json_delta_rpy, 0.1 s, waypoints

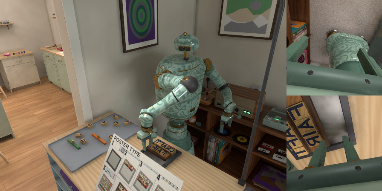R 228 -527 925, 0 0 -100, -2 -100 0, 37. L 331 208 762, 0 0 -100, 0 -100 0, 110. Base. Camera 962 -1146 1711, -70 57 -42, 65 76 -4

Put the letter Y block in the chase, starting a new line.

{"right": {"position": {"x": -86.4, "y": -7.4, "z": 0.2}, "rotation": {"roll": 0.3, "pitch": 0.1, "yaw": -10.0}, "grip": 0.48}, "left": {"position": {"x": -0.2, "y": -0.2, "z": 1.4}, "rotation": {"roll": 0.0, "pitch": -0.1, "yaw": 0.0}}, "base": {"forward": 0.4, "left": 0.2, "turn_left": 0.0}}
